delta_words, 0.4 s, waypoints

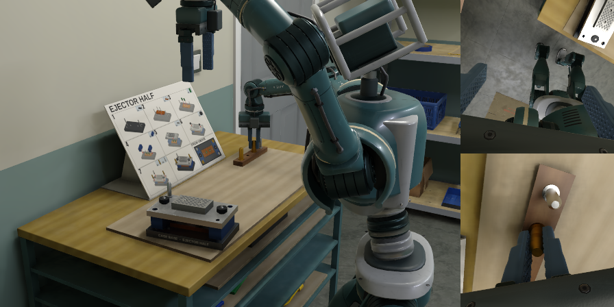R 84 662 1938, 0 100 0, 100 0 -3, 14. L -62 217 1094, 0 100 0, 27 0 96, 110. Base. Camera 713, 0 34 94, 100 0 0

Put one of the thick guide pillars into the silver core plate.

R left 4 up 48 near 10 close 14
